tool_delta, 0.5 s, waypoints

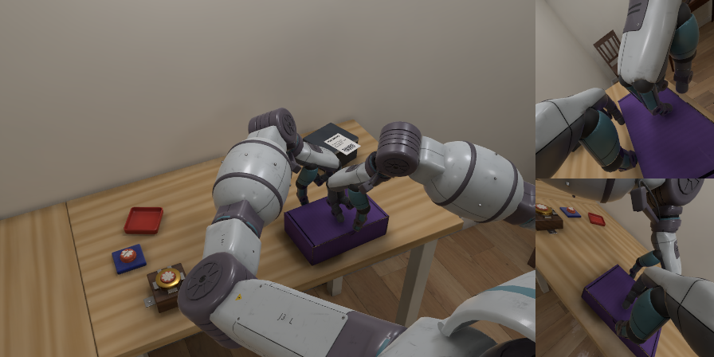R 163 828 844, 9 99 -10, -67 13 73, 14, tips 22 34 153, 23 82 154, 9 54 92. L 104 850 956, 0 100 0, -89 -1 -45, 39, tips 22 -17 153, 22 -99 155, 9 -55 93. Base. Camera 1716, -2 64 77, 100 3 0

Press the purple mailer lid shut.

R501501505504500500503t500499500i499503501m500500501 L500500500500500500499t500499500i499500500m500500500 B500500500
